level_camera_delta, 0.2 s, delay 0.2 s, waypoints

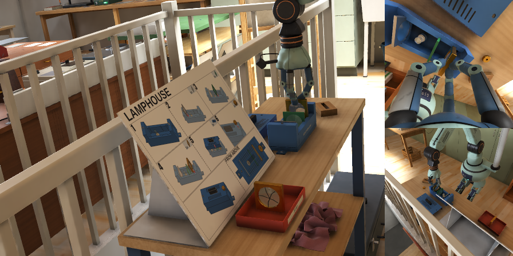R 238 423 1365, 1 100 -1, 44 0 90, 5, tips 0 -15 147, 6 5 145, -8 5 144. Base. Camera 521, -4 33 94, 99 13 0

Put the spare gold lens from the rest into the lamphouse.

R501509502497500502495t499517491i495487494m505491495 B501500500
